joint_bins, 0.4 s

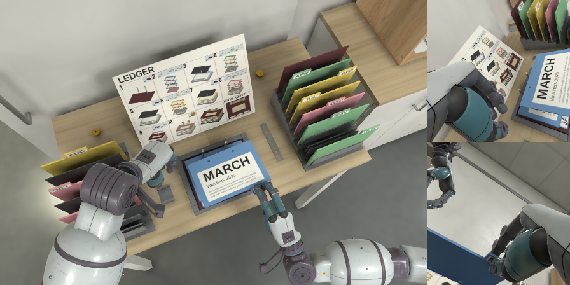R joints 68 44 -75 120 -74 -73 102, 717 -85 151, 100 3 -9, 9 1 100, 0, tips 22 47 154, 32 66 153, 5 67 153. L joints 102 40 -51 91 76 -81 0, 833 160 258, 0 0 -100, -74 68 0, 13, tips 21 -41 153, 33 -75 155, 9 -75 154. Torso joints 425. Base. Camera 539 124 1114, 35 -13 -93, -36 -93 -1

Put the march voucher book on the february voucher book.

125 122 124 115 104 122 140 0 128 128 128 128 128 128 128 128 128 128 128 128 128 128 128 128 28 128 128 128 128 128 128 128 128 128 128 128 128 128
